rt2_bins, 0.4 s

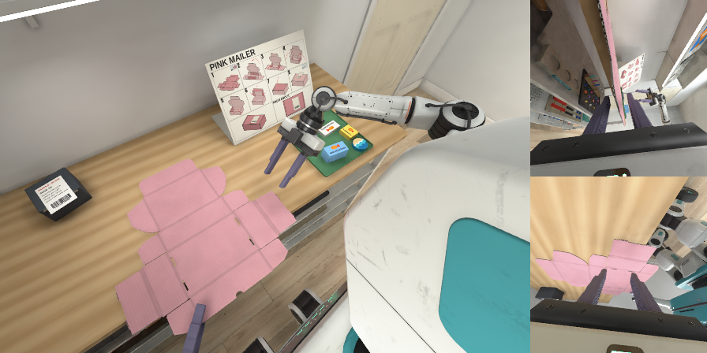R 461 -212 120, -5 65 -76, -100 -1 6, 56. L 327 163 2, 64 -77 0, 0 0 100, 40. Base. Camera 189 92 744, 40 -38 -84, -65 -76 3

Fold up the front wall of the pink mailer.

0 129 128 128 130 133 127 143 128 124 128 128 128 128 175 128 128 128
